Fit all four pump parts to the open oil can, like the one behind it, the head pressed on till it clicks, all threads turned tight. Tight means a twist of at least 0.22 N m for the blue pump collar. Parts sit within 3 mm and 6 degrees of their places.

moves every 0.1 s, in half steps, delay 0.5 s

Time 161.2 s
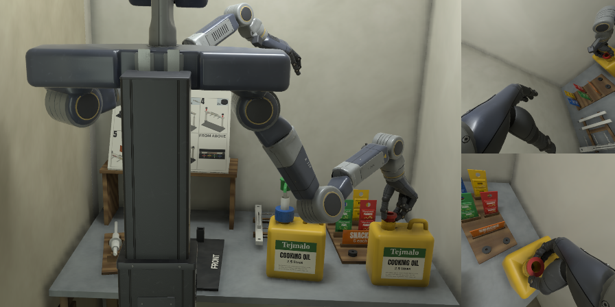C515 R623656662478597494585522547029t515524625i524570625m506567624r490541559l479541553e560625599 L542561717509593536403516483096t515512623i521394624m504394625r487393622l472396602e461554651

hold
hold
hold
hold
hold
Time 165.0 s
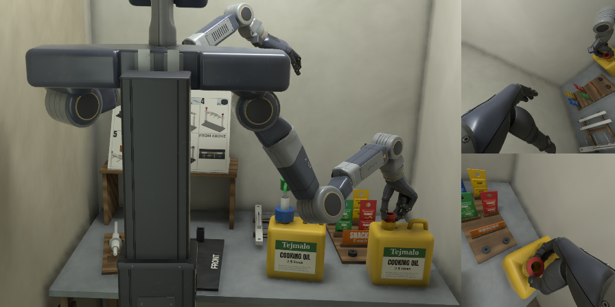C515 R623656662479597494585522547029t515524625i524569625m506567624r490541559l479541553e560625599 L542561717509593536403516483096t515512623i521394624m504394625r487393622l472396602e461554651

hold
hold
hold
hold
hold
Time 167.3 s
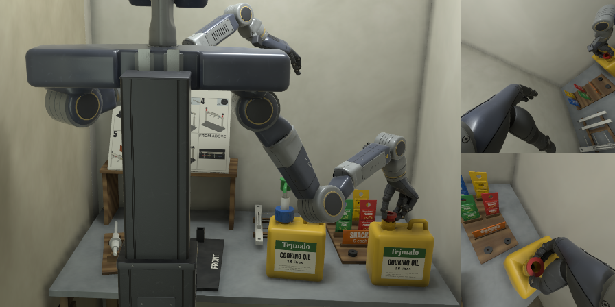C515 R623655662476597495585524548029t515524625i524570626m506567624r490541559l479541553e561624599 L542561717509593536403516483096t515512623i521394624m504394625r487393622l472396602e461554651

R495508497
R495508497500500502500
hold
hold
hold
hold
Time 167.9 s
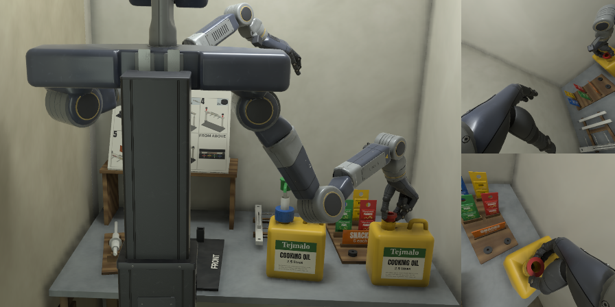C515 R623656662476597496585523548029t515524625i524570626m506567624r490541559l479541553e560625599 L542561717509593536403516483096t515512623i521394624m504394625r487393622l472396602e461554651

R495494497
R495480497499500504500e516490497
R496470499501500508500
R497468496504500512500
R495480497
R497490496500500502500
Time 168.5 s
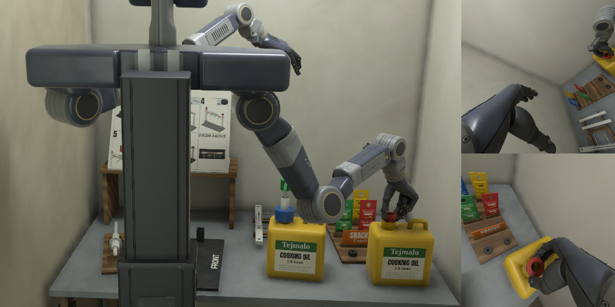C515 R623655661475597496585524548030t515524625i524570626m506568624r490541559l479541553e561625599 L542562717509593536403516483096t515512623i521394624m504394625r487393622l472396602e461554651

hold
hold
R498500498
hold
hold
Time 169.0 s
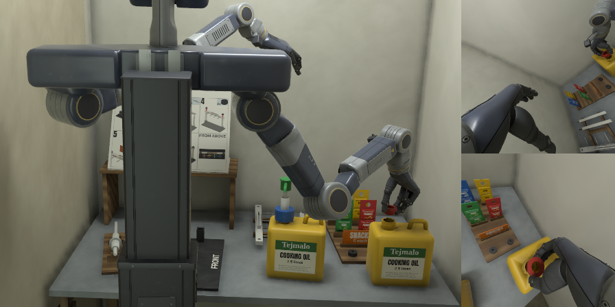C515 R622650661470595497583528548030t514524625i524570626m506568625r490541559l479541553e564622599 L542561717509593536403516483096t515512623i521394624m504394625r487393622l472396602e461554651

hold
R498512498499500492500t502506499
R498528500496500487500
R496526501
R496518499499500496500
hold
R496504499
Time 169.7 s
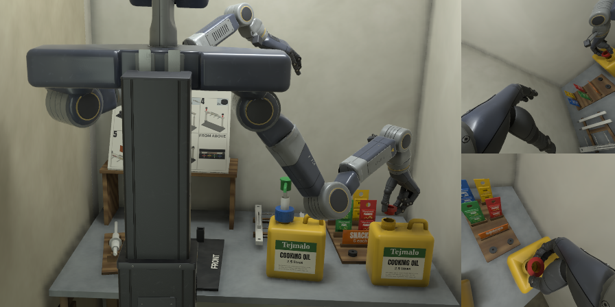C515 R623651661472596496584526548030t514524625i524570626m506568625r490541559l479541553e563623599 L542561717509593536403516483096t515512623i521394624m504394625r487393622l472396602e461554651

R498504498
R498504500
R500504498
hold
R499504494
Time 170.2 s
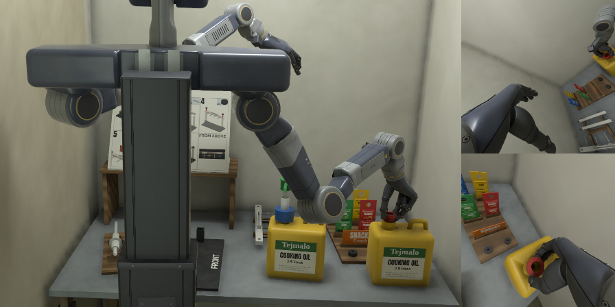C515 R623655662477597495585523548030t515524625i524570626m506568624r490541559l479541553e561625599 L542561717509593536403516483096t515512623i521394624m504394625r487393622l472396602e461554651

hold
R497504492
R495504495
hold
R495506497
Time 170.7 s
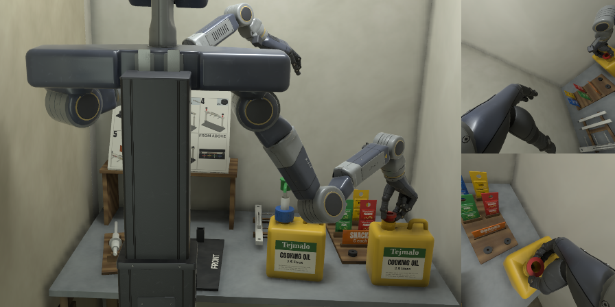C515 R623655662477597495585523548029t516524625i524570626m506567624r490541559l479541553e561625599 L542561717509593536403516483096t515512623i521394624m504394625r487393622l472396602e461554651

hold
R495508497
hold
hold
hold
hold
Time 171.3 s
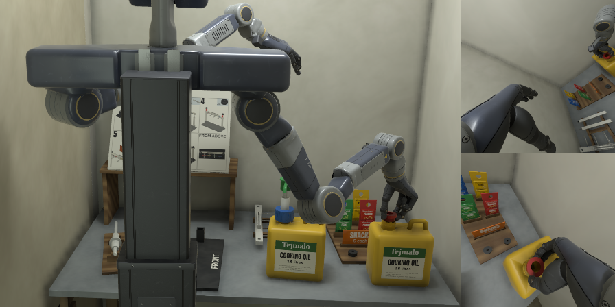C515 R623656662477597495585523548029t516524625i524570626m506567624r490541559l479541553e560625599 L542561717509593536403516483096t515512623i521394624m504394625r487393622l472396602e461554651

Rt500507498i500497499
hold
hold
hold
R495494497
R495480497501500504500
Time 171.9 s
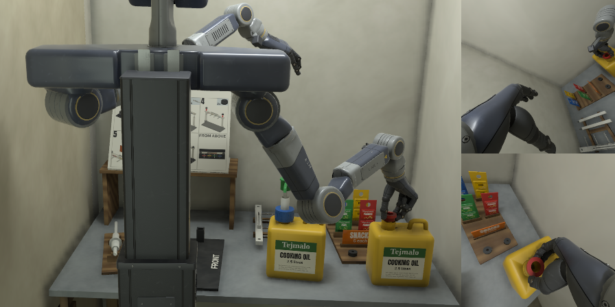C515 R623656662477597495585522548029t515524625i524570625m506567624r490541559l479541553e560625599 L542561717509593536403516483096t515512623i521394624m504394625r487393622l472396602e461554651

R497470496503500508500
R499468496504500512500
R499480496503500508500
R497492496
hold
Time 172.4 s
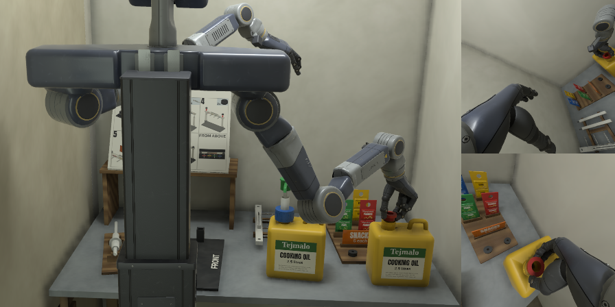C515 R623654662476597495585524548030t515525624i524570625m506568625r490541559l479541553e561624599 L542562717509593536403516483096t515512623i521394624m504394625r487393622l472396602e461554651

hold
hold
hold
hold
R496514499499500492500
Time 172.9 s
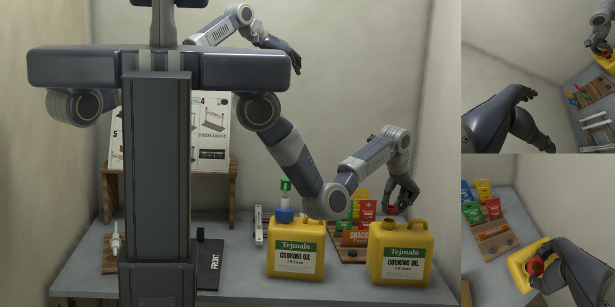C515 R623650661471596497583527548030t515525624i524571625m506568625r490541559l479541553e563623599 L542561717509593536403516483096t515512623i521394624m504394625r487393622l472396602e461554651

R496528499496500487500
R496526499496500488500
R498516498
R498508498500500498500
R496506499t502505500m500498500
hold
R498506500
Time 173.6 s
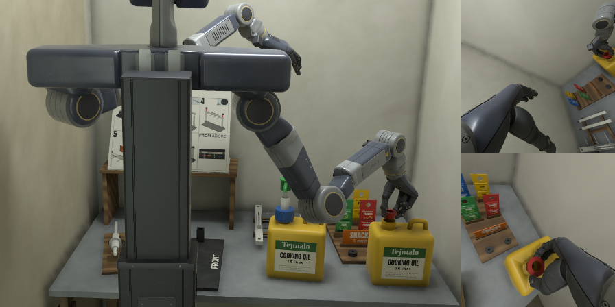C515 R622655661477597495585522548030t515525624i524571625m506568625r490541559l479541553e560625599 L542561717509593536403516483096t515512623i521394624m504394625r487393622l472396602e461554651

R500506498
R499506496t501507498m500501500
hold
R497506494
R497506492
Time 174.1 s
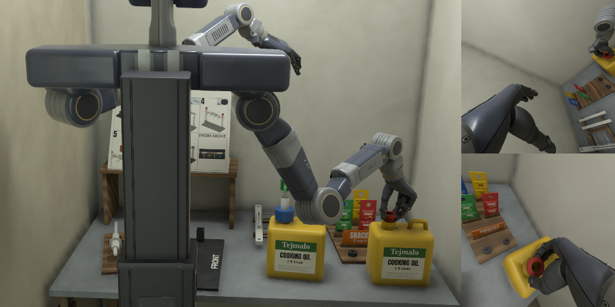C515 R623655662479598495585521548029t515523625i524569625m506567625r490541559l479541553e560625599 L542561717509593536403516483096t515512623i521394624m504394625r487393622l472396602e461554651

R495506495
hold
R497508496
R497510496
hold
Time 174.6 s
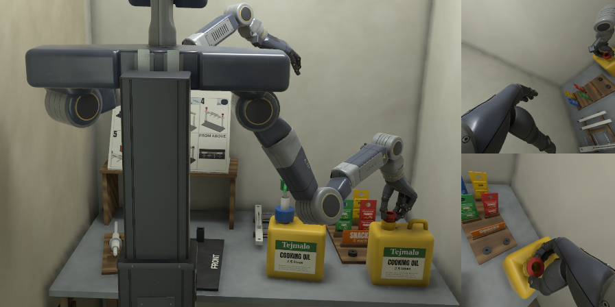C515 R623655662479598495585521548029t515524624i524569625m506567625r490541559l479541553e559625599 L542561717509593536403516483096t515512623i521394624m504394625r487393622l472396602e461554650

hold
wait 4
R495496497
R495484497496502503500e514490500
R500474498494500503500
R500470498493500505500t501505500
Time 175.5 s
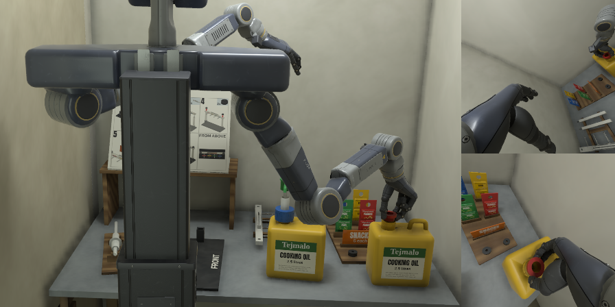C515 R623655662479598496585520548029t515524624i524569624m506567624r490541559l479541553e559626599 L542561717509593536403516483096t515512623i521394624m504394625r487393622l472396602e461554650

R496480499495500505500
Rl500499501
Rr500500501
hold
hold
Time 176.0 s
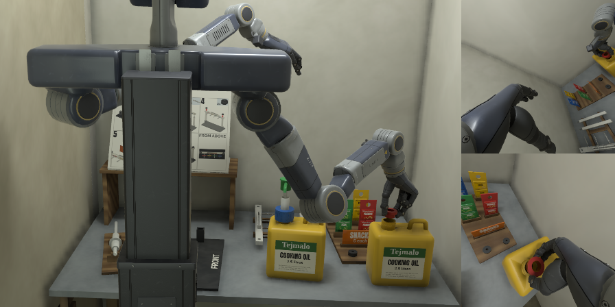C515 R623651661476597492585525547030t515525624i524570625m506568625r490541559l479541553e563623599 L542561717509593536403516483096t515512623i521394624m504394625r487393622l472396602e461554651

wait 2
R497512496502500498500
R499524496504500497500
R500524498504500497500
R498516498
R495508497
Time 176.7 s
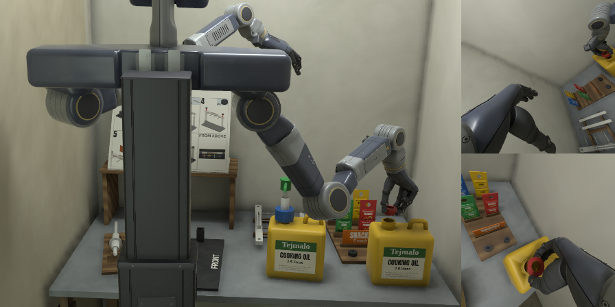C515 R623651661475596491585526546030t515524625i524570625m506568625r490541560l478540554e564622600 L542561717509593536403516483096t515512623i521394624m504394625r487393622l472396602e461554651

R495504497
R498504498t501506498i499496499r500500499
hold
R500504498l501501499
Rt501506499r500501499
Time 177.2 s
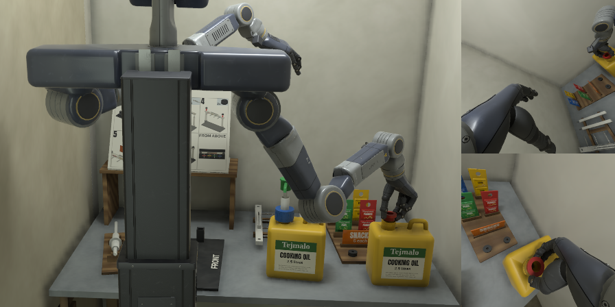C515 R623655662477597493585523547030t515524625i524570625m506568624r490541560l478540554e561624599 L542561717509593536403516483096t515512623i521394624m504394625r487393622l472396602e461554651

R499502494
hold
R497504494
R495504495
hold
